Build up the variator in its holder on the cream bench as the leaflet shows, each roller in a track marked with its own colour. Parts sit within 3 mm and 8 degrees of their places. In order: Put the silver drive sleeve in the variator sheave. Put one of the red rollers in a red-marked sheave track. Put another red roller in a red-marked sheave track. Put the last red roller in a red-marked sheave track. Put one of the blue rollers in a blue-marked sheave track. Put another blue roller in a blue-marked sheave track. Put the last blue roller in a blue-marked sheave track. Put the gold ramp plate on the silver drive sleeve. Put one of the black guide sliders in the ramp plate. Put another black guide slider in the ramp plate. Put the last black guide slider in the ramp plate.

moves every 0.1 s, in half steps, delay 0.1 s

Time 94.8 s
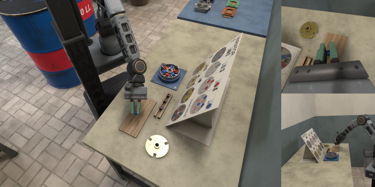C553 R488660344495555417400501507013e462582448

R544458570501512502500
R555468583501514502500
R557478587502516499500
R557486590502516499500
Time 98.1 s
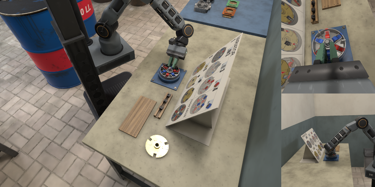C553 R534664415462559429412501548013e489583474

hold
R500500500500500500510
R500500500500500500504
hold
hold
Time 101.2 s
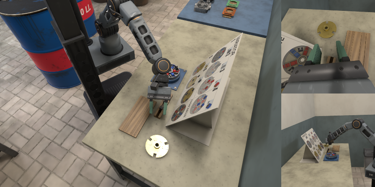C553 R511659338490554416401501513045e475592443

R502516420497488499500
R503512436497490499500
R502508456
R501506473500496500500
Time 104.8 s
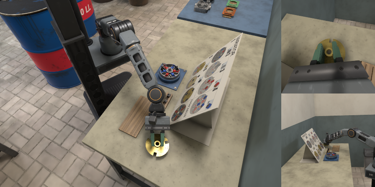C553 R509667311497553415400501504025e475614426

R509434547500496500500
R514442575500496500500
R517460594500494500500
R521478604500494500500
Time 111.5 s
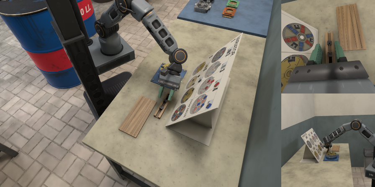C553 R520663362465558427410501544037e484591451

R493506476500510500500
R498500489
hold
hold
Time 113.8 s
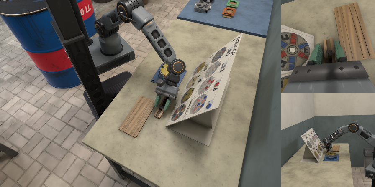C553 R516669354461559429413501549035e485597445

hold
hold
hold
hold
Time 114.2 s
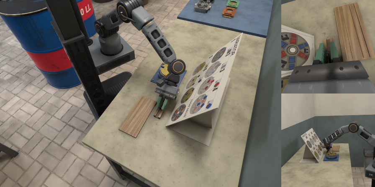C553 R516669354461559429413501549015e485597445

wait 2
R500492500
R500482500
R500472500
R502466503
R509458513500504500500
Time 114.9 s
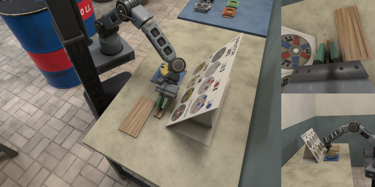C553 R516666354461559429413501548015e484596446

R520452530500510500500
R534458552500516500500
R546466570500522500500
R554478582501526502500
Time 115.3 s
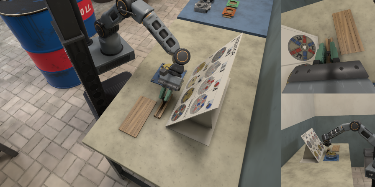C553 R520657361457559431416502554015e485593450

R557486587501528502500
R555490591500530500500
R552492593500530500500
R546496594500530500500
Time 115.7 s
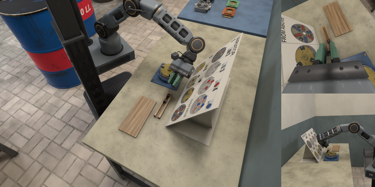C553 R531653379445559441428501569015e493596455

R538500597500528500500
R523502600500526500500
R508506595501526502500
R498508580501522502500
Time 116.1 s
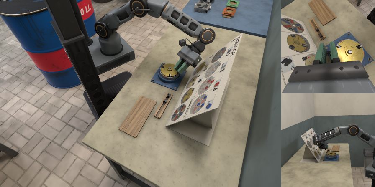C553 R539653402434559454444502583015e500599463

R494508564501516502500
R494506545500512500500
R496504527
R499502513500504500500
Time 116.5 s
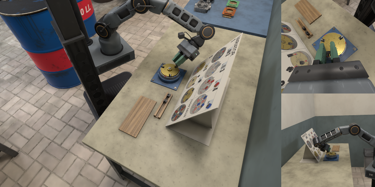C553 R538654414429559462454502589015e500597466

hold
hold
hold
R500508500
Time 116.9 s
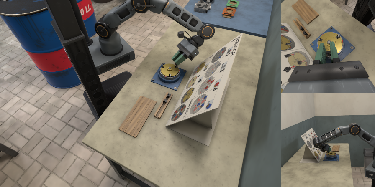C553 R538654415428559462455501589015e500597466

R498516501
R498520501
R500518500
R501518502
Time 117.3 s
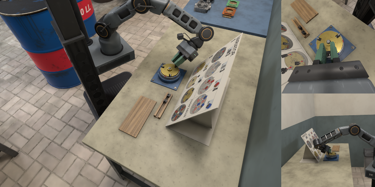C553 R538657415428558462455501589015e501598466

R503520501
R503522501
R503510501
hold
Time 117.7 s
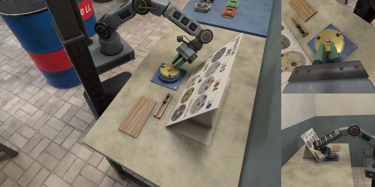C553 R538660415428558462455501589015e501599465

R503502501
hold
hold
R503500501502500499511
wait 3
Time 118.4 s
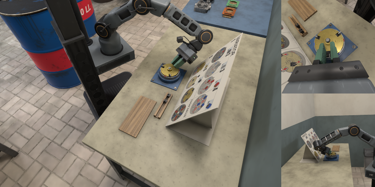C553 R538661415428559463454501589018e501599465

hold
hold
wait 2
R498494501
R498488501
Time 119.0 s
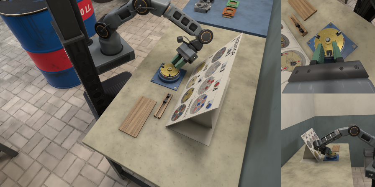C553 R538661415428559463454501589026e501599465

R500480500
R499474496500498500500
R492472474500490500500
R483474449500482500510
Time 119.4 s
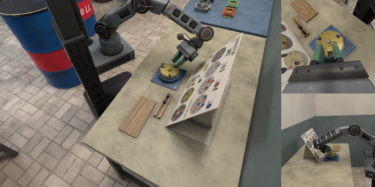C553 R538656414429559462453501588026e500598466

R471488421500472500500
R467504402500466500500
R466516393500462500500
R466522393497462499500
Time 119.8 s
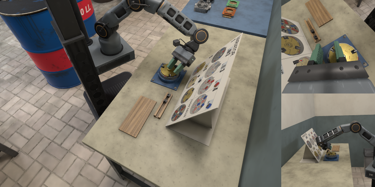C553 R532655397438559448436501577036e495593462

R466528398497462499500
R469532403500464500500
R474530417500468500500
R480526434500474500500
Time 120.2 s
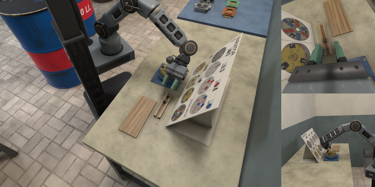C553 R525660375453559434419501558036e489592456

R487516456499482498500
R491512472499490498500
hold
R499502496500498500500
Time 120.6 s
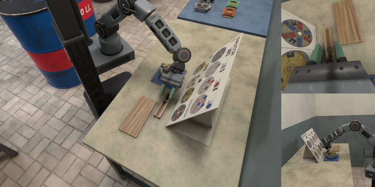C553 R522664367461558429413501549036e487592452

hold
hold
R497506495
R494512487500502500500
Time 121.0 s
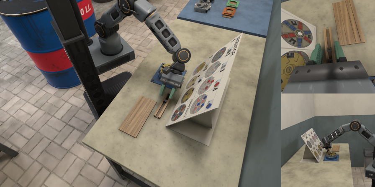C553 R522664367461558429412501548036e486592452

R493520486
R494524487500502500500
R496518493
R498512497
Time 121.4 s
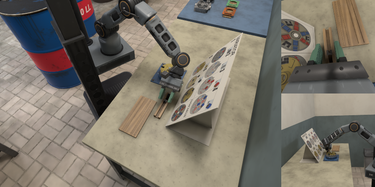C553 R521668364460559429413501550036e487595450

R500506500
hold
hold
R500498500500500500464
hold
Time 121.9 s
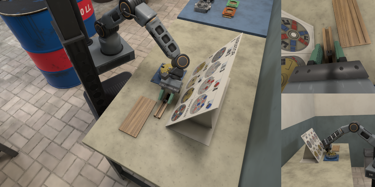C553 R521669364460558429413501550036e488596449

hold
hold
hold
hold
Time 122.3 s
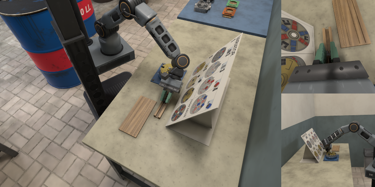C553 R521669364460559429413501550016e487596449

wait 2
R501492502
R501484502
R500474500
R500466500
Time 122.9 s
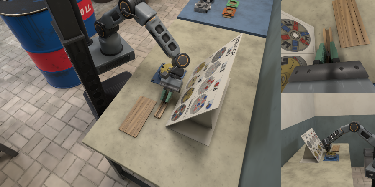C553 R521667364460558429413501550015e487595449

R502454511500498500500
R505448526500494500500
R511452550500486500500
R517460573500480500500
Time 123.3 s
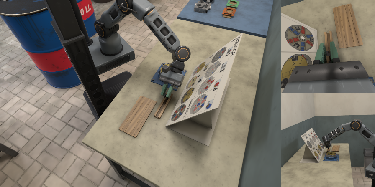C553 R522659366462559428412501548015e484590453

R521472589500476500500
R522484596500474500500
R522492596500472500500
R522496596500474500500
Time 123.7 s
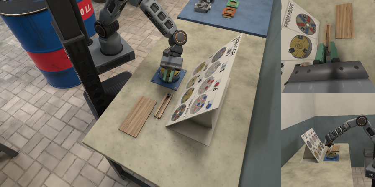C553 R526652386477558422405501530015e477578468

R522498591503474501500
R520498585501476502500
R516498571500480500500
R513498556500484500500
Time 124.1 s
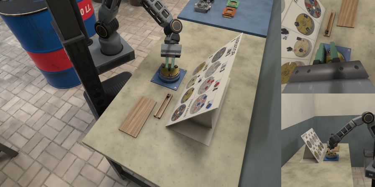C553 R530651403489558419401501514015e473574475

R510498537502490499500
R507500522502494499500
R504500509
hold
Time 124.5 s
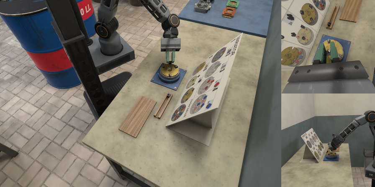C553 R532651411497558419400501505015e470572479

hold
R500500500
hold
R499502488
R499506477
R498510461
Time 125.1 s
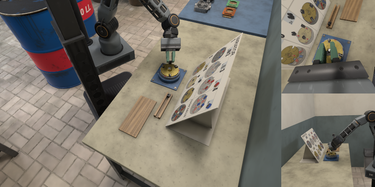C553 R533651410497559419400501505015e471572478

R497512452500502500500
R497514452
R498516461
R497518478
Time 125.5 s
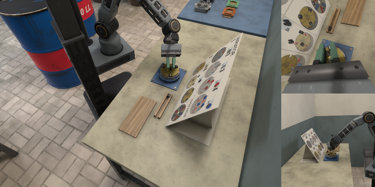C553 R532654401496559419400501506015e474574474

R499518491
R500520500
R498520501
R498516501
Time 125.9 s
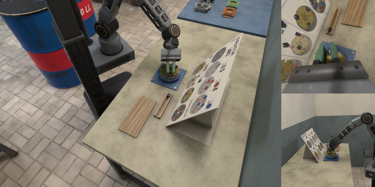C553 R532657399496559419400501506015e475575473

R500512500
hold
hold
hold
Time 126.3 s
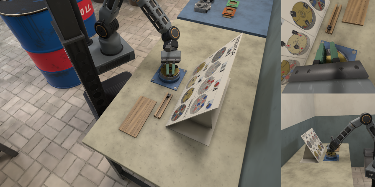C553 R532660399496559419400501506015e476576472

R500500500500502500511
hold
hold
hold
hold
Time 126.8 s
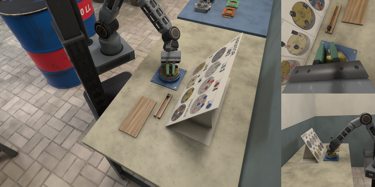C553 R532660399495559419400501507016e477576472

hold
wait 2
R500494500
R500488500
R500480500
